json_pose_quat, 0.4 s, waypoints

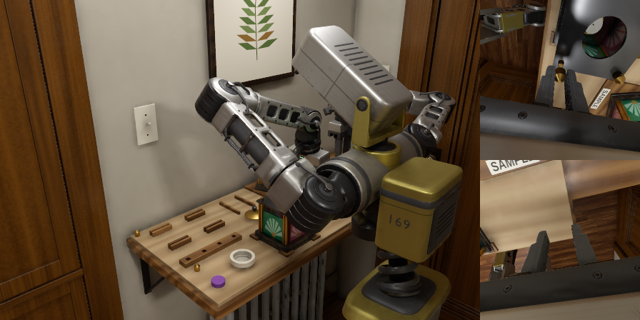R 320 -330 183, 0 1 -100, -5 -100 -1, 33. L 259 -66 176, 0 -14 -99, 100 -5 0, 15. Base. Camera -369 841 702, 66 -66 -37, -71 -70 -2
{"right": {"position": [0.320, -0.330, 0.183], "rotation": [0.003, -1.000, 0.027, 0.000], "gripper": 0.033}, "left": {"position": [0.259, -0.066, 0.176], "rotation": [0.049, 0.724, 0.686, -0.049], "gripper": 0.015}, "base": [0.000, 0.000, 0.000]}

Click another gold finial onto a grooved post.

{"left": {"position": [0.260, -0.065, 0.165], "rotation": [0.045, 0.724, 0.687, -0.052], "gripper": 0.000}}
